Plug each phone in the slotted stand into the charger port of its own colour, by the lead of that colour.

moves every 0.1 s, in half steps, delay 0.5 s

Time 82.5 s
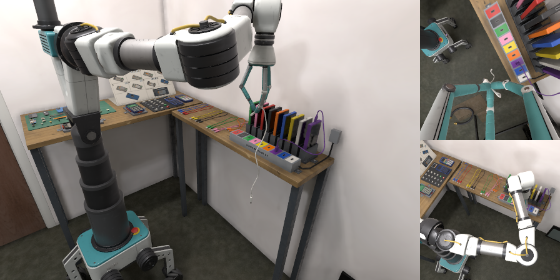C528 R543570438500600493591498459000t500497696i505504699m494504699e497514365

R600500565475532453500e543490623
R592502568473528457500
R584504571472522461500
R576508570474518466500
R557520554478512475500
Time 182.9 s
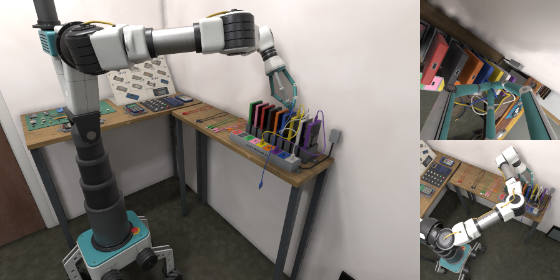C528 R579578475537581456552442437000t500496697i504504701m495505700e514509423

hold
Ri472484484m529483484
Rt500511496i481489489m520488489
Rt500498500i497498496m503497496
Rt500489502i509505499m492504499
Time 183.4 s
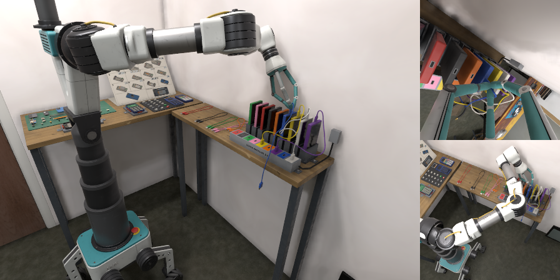C528 R579577474537582456553443437000t500495698i504503701m495504701e514508422

Rt500487502i510506499m490505499
Rt500488502i510508500m490506500
Rt500497500i506505500m496502500
Ri501501500
Rt500502500i499499500
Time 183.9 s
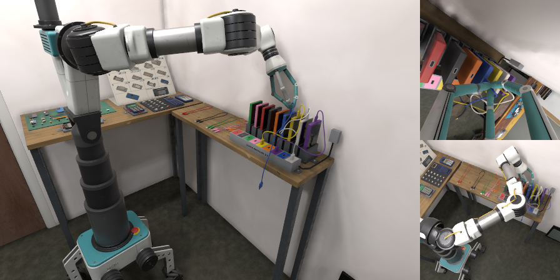C528 R579577474537582456552443437002t500492698i507502699m494504699e514508422

hold
hold
hold
R483470508t500496500i503501500m497502500
R470444513502498501500i503502500m496502500
R453426507507488510500t500496500
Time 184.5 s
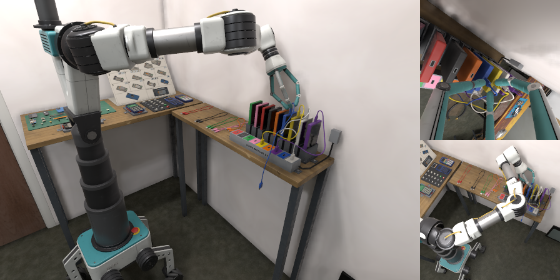C528 R579577474537582456552443437021t500483699i515509699m485509699e514508422

R444428492511474518500
R441440471517460530500e489472398
R439456455523448537500
R441466447527442543500
R442476445528438546500
R442486445523436541500
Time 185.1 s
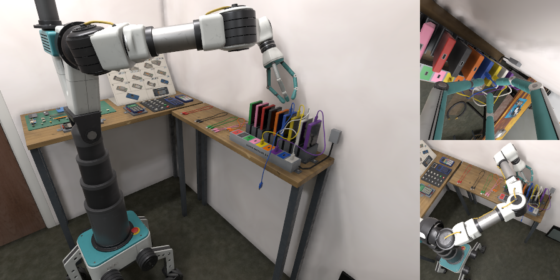C528 R573568476536585460559447439029t500479700i518511699m482510699e514504418

R438498443517432536500
R435514440509426528500
R434528437503422521500
R433540434500420515500
R433546434499420513500
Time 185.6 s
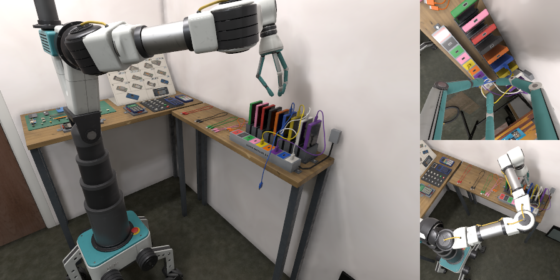C528 R560562467520597488590477463030t500478700i518511699m482511699e509504392

R435550435499420513500
R440556440499420513500
R445570442500422504500
R452590445502424495500
R462618452506432481500
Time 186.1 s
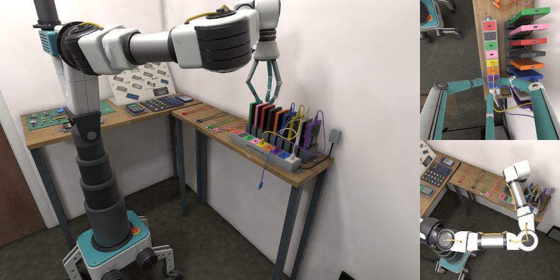C528 R546569455508600499598492517030t500478700i518511699m482511699e502510373

R473642459511438470500
R481658465515442463500e415534417
R485658469517446462500
R487638475516452465500
R489610480513462471500
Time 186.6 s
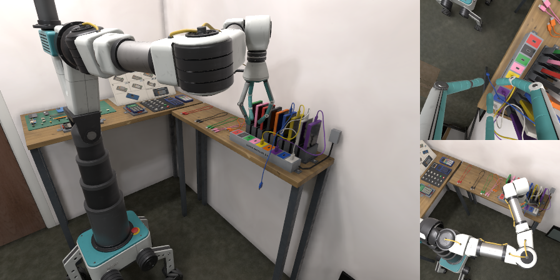C528 R536585443507600503575492566030t500478700i518511699m482511699e491518358

R492568488508474482500
R494534493
hold
hold
hold
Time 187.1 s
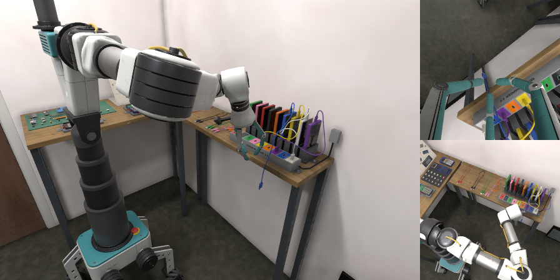C528 R535616438527594519542470586030t500478700i518511699m481511699e477522344

R497496501
hold
hold
R499496502
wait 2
R497498501
hold
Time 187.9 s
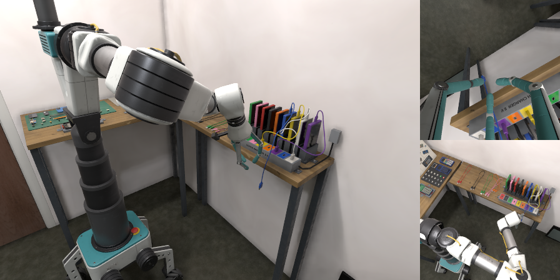C528 R535620437529593523536467588030t500478700i518511699m481511699e476522343

hold
R502506501493478490500
R507514499485456480500
R510520498478438475500
R511522496476432471500
R511522496476430471500
R511524494476428471500
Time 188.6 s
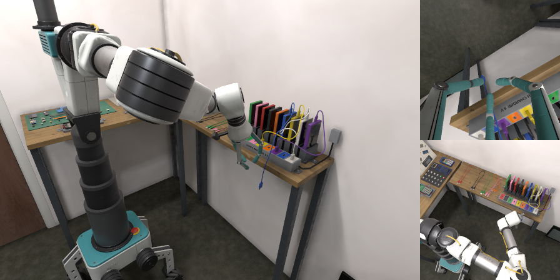C528 R535620437530593523533467589030t500478700i518511699m481511699e476522343

R511524494476428471500
R513524495476430471500
R512522497476430471500
R513522495478430472500
R513522495478430472500
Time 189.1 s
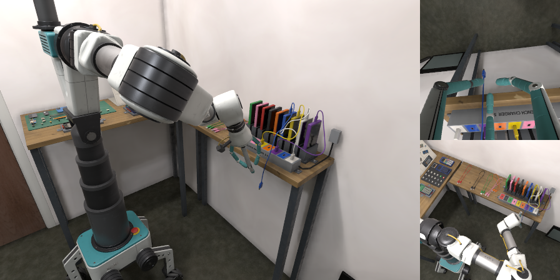C528 R539625437536590524483481597030t500478700i518511699m481511699e477522344

R511524494478430472500
R511524494477430470500
R511522494478432472500
R508514497483452479500
R503506499492474490500
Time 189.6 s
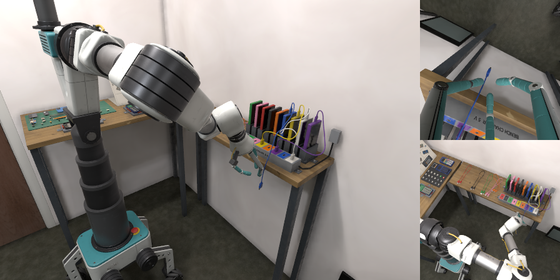C528 R542630436541587528436505577030t500478700i518511699m481511699e478521344

hold
hold
hold
hold
hold
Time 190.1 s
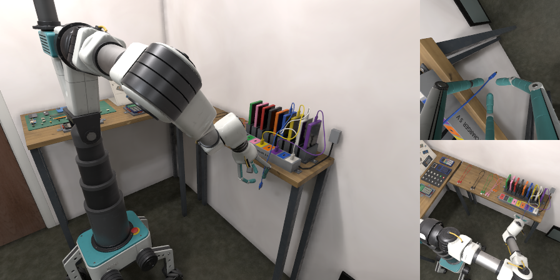C528 R545635435543584534414527543030t500478700i518511699m481511699e478521345

hold
R498498499
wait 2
R506512505
R514528513498500499500
R519538515
R521538516
R518532515
R514526513
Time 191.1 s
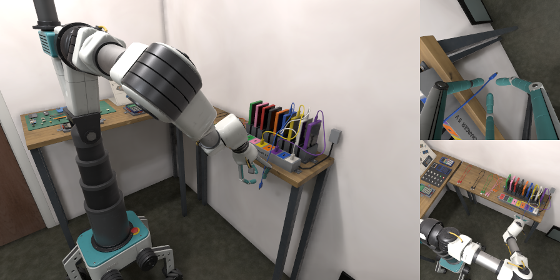C528 R545635435543584534414527543030t500478700i518511699m481511699e479521345

R507516510
hold
hold
hold
Rt500503500i499499500m502499500
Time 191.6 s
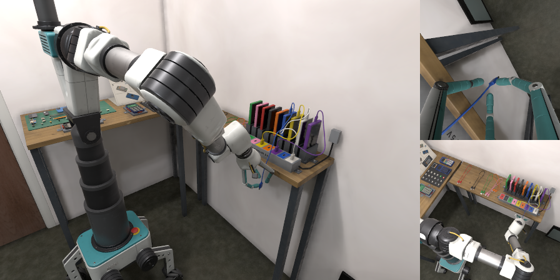C528 R550643438543584533414527542030t500478700i518511699m481511699e485526351

Rt500505500i497498500m504498500
Rt500505500
Rt500505500i497498500m504498500
Rt500505500i497498500m504498500
Rt500505500i497498500
Rt500505500i497498500m503498500
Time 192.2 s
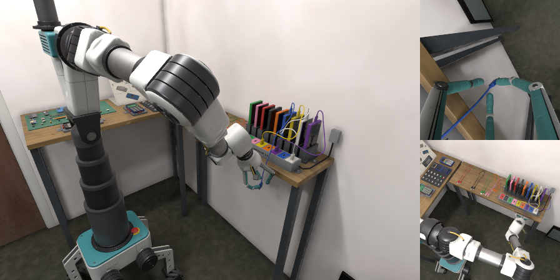C528 R550644439543584533414527542027t500480700i517510699m482510699e486526352

Rt500505500i497498500m503498500
Rt500505500i497498500m503498500
Rt500505500i496498500m504498500
Rt500505500
Rt500506500i500500501m504498500
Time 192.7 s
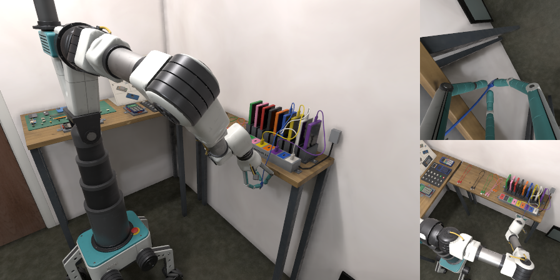C528 R550644439543584533414527542013t500489699i513507699m488507699e486526352

Rt500506500i501500500m504497500
Rt500501499m505496499
Rm505495499
Rm506495499
Rt500504499i498499499m503498499
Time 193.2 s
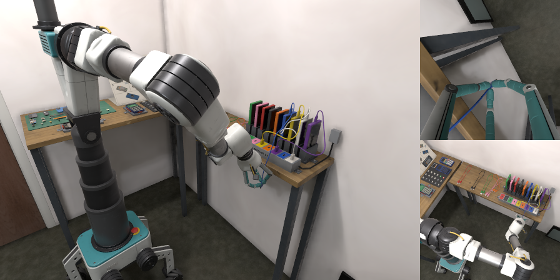C528 R550644439543584533414527542004t500495700i509506700m492505700e486526352

Rt500512496i488494496m512493494
Rt500517493i481490492m519489490
Rt500512495i488493495m514491493
Rt500508497i494496498m510493496
Rt500509496i493495497m511492495
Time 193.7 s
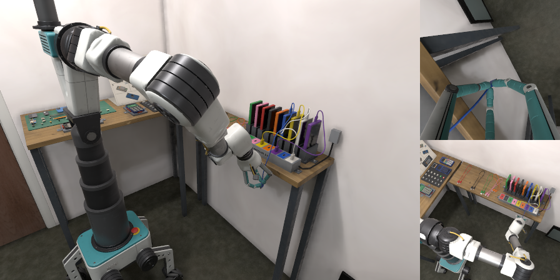C528 R550644439543584533414527542004t500495700i510506700m494504701e486526352

Rt500510496i492495496m512491494
Rt500512496i490494496m514491494
Rt500513495i489493495m515490493
Rt500514494i488492494m516489492
Rt500515494i486491494m518488491
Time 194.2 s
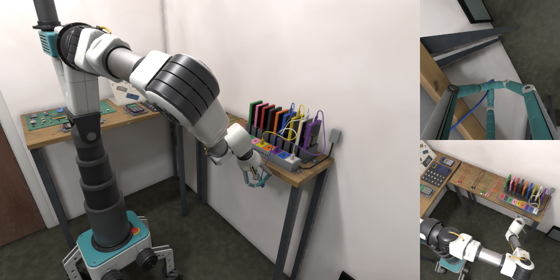C528 R550644439543584533414527542000t500497700i506504698m495504700e486526352

Rt500516493i485491493m519487490
R492484494i484490493m520487490
R478462486497500503500t500517492i483490492m521486489
R471436478496502505500t500514494i487492494m517488491
R468416474496506509500t500509497i495496498m510492496
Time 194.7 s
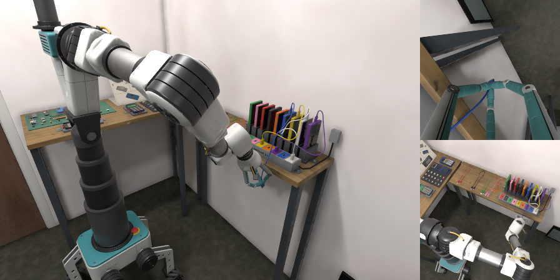C528 R550644439543584533414527542000t500498700i506504698m495505700e486526352

R475398478498514514500t500508497i496496498m509493496
R491380487501528522500
R503366497503540528500
R516362509503546532500e496498494
R525370522501550527500e519508517
